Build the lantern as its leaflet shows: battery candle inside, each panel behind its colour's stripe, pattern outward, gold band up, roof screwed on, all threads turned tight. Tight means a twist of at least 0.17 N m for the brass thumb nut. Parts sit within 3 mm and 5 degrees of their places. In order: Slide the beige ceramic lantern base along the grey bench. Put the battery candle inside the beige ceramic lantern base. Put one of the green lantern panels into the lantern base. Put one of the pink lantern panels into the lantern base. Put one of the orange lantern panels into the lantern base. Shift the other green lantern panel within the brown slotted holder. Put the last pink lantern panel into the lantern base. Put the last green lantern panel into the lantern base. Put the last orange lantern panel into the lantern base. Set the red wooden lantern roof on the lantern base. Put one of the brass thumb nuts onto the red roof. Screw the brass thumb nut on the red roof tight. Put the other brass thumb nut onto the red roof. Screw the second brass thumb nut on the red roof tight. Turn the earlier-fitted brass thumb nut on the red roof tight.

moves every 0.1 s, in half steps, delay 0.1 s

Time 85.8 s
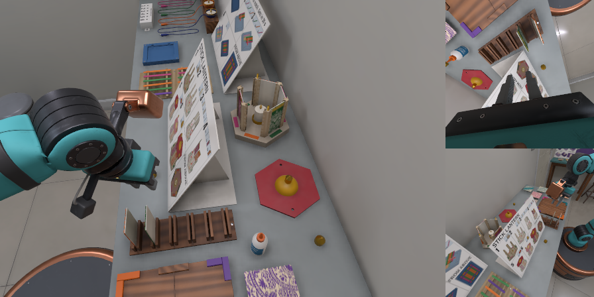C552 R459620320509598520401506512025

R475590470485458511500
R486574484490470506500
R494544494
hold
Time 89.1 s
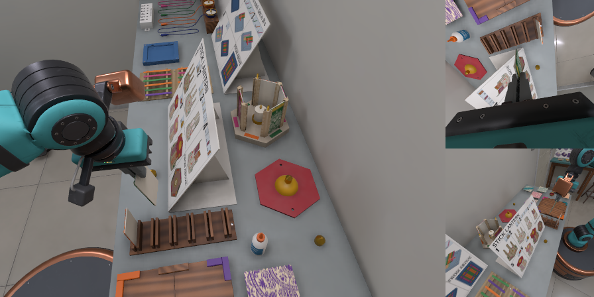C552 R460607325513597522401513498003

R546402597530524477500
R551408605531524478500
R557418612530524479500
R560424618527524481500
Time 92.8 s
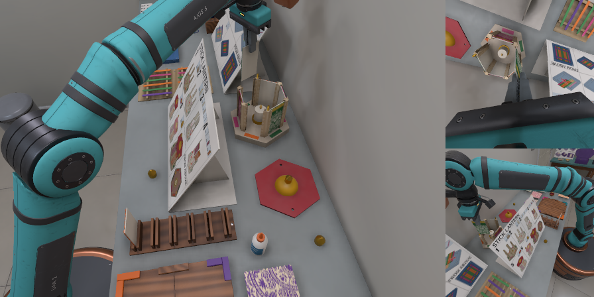C552 R520608426510599507439500579003

R496532499
R496520499
hold
hold
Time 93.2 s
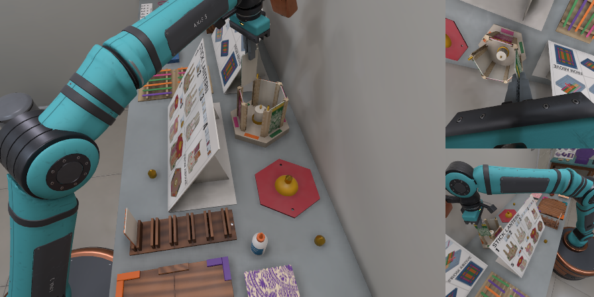C552 R520614426510599507439500579003

hold
R497526498
R498556499
R498588499
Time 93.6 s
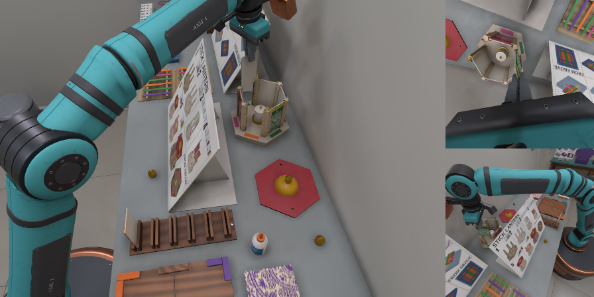C552 R520617426510599507439500579003

R497598500
R496594499
R496580499
R496558499502500501500
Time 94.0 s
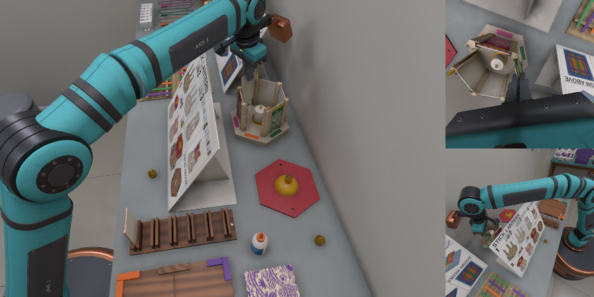C552 R520635426510599507439500580003

R496540499
R497520500
hold
hold
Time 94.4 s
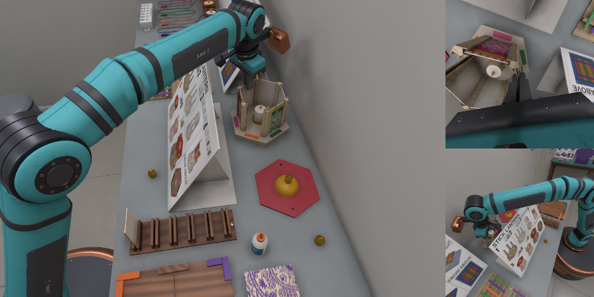C552 R520642426509599507439500580003

hold
R496496499500500500519
hold
hold
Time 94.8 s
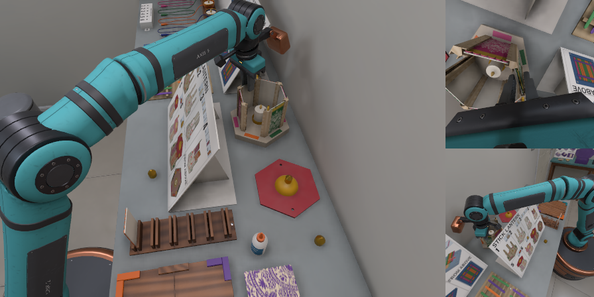C552 R520642426509599507439500580022

R498496499
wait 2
R498468499
R496438495501500498503
R494404478506500492500
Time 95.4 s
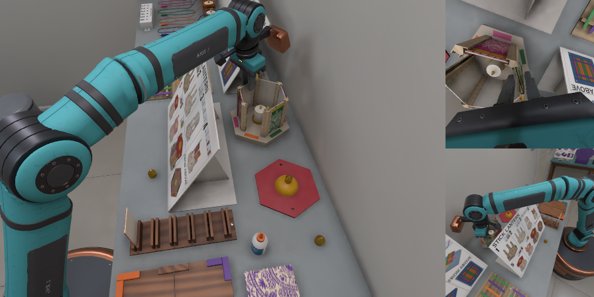C552 R520640426509599507439500580022

R490392457512500484500
R482388431518500476500
R475396414520500473500
R467408401521494471500
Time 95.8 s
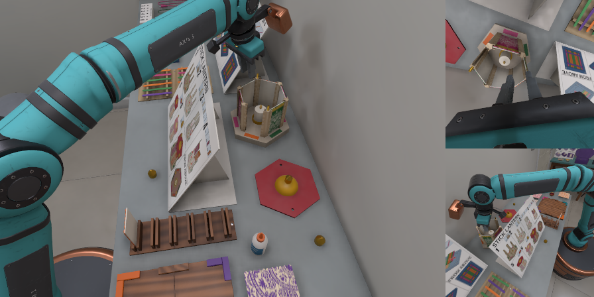C552 R518621418519597515439500580025

R461416394521488471500
R455424389519482472500
R447430385516478472500
R440436381515476476500
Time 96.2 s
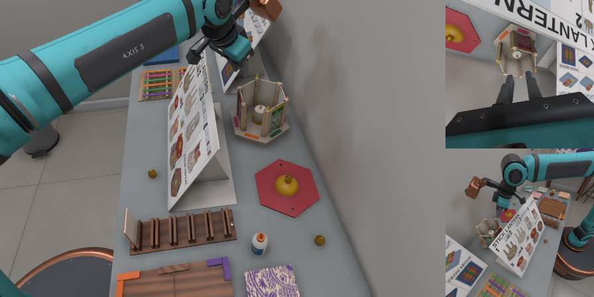C552 R511607398534589529433501574025

R434440378511474478500
R427446376508474480500
R423454376504472482500
R417462376501470486500
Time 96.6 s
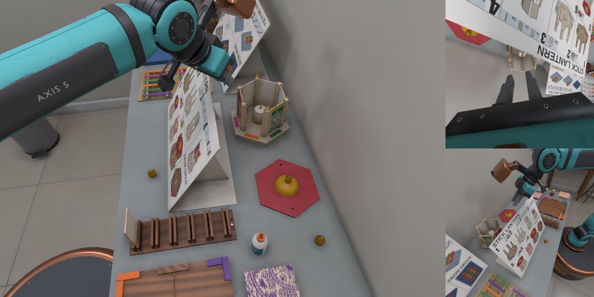C552 R500597377540582541422506563025

R412468376498468491500
R406478376494468495500
R402486378492466498500
R399500384489466502500
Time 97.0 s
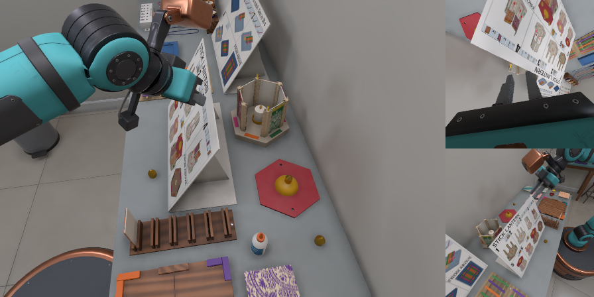C552 R484592354536580548412512546025

R397510388488464504500
R396526394486462509500
R398540400485462512500
R402560410484462516500
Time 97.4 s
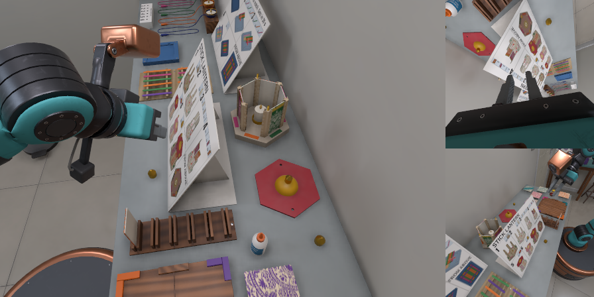C552 R466594334524584549404513524025

R408578420485464516500
R416598432487464517500
R427616445488468516500
R445630459491472513500
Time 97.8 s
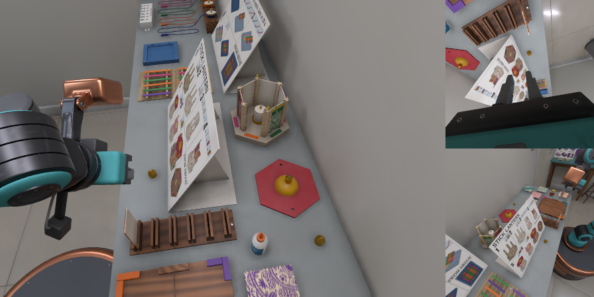C552 R450609320505589546400506501025

R462634474494478510500
R478616485498484506500
R488588493500490504500
R494550497
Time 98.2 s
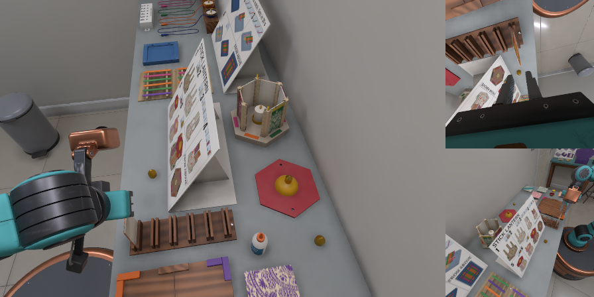C552 R443632315495590544401500487025

hold
hold
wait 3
R500500502
R502500504
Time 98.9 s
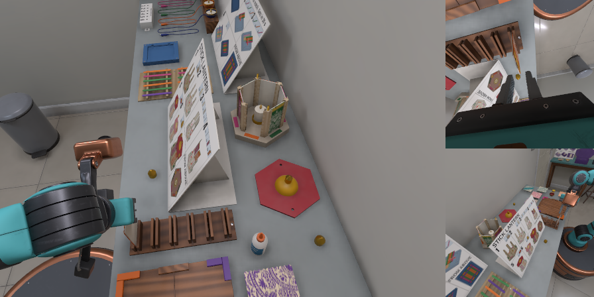C552 R443636315494590544401500486025

hold
hold
hold
R498520500
R498540500
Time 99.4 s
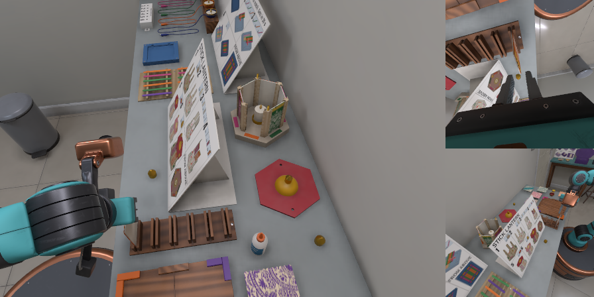C552 R443637315494590544401500486025

R498554500
R500550502
R500532502
hold
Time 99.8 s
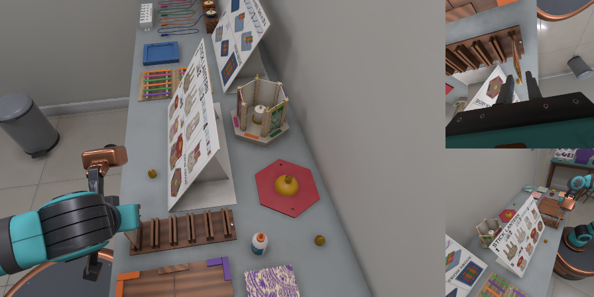C552 R443645315494590544401500486025

R498502500
hold
hold
R500498500500500500475
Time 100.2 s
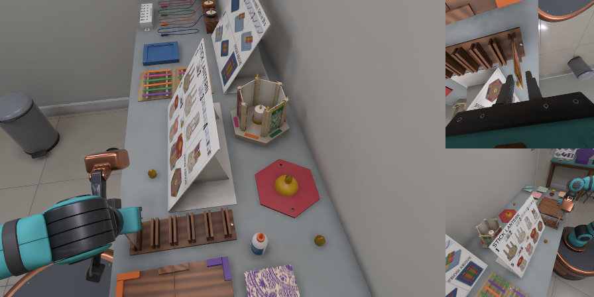C552 R443647315494590544401500486025

hold
hold
hold
hold
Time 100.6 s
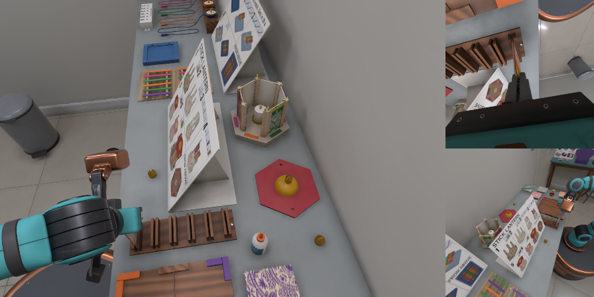C552 R443647315494590544401500486003

hold
R498470502
R498440502
R500404504498496496500
R501384506499490492500
R508366517498482484500
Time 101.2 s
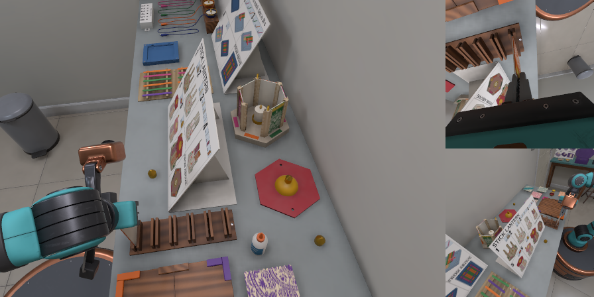C552 R443638315494590544401500486003

R516358530499478476500
R527360545499474467500
R535368556500470461500
R545380569499468454500
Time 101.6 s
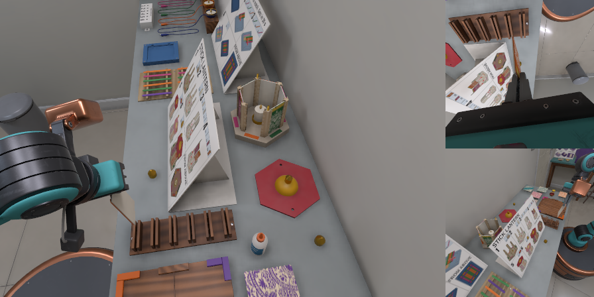C552 R446613320501591542404513474003

R553392579496466451500
R561404589495464451500
R569414595491462452500
R577426601487460457500
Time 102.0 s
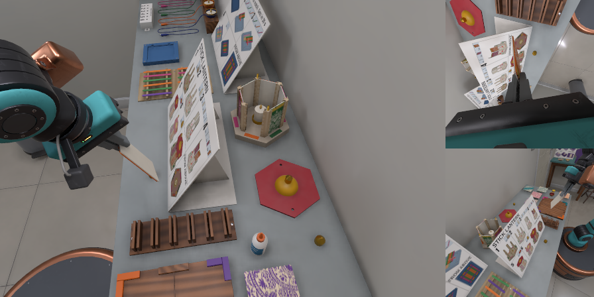C552 R455593333518589542420538454003

R583436606485460461500
R590448612483460470500
R595460612480460477500
R597472611480462488500
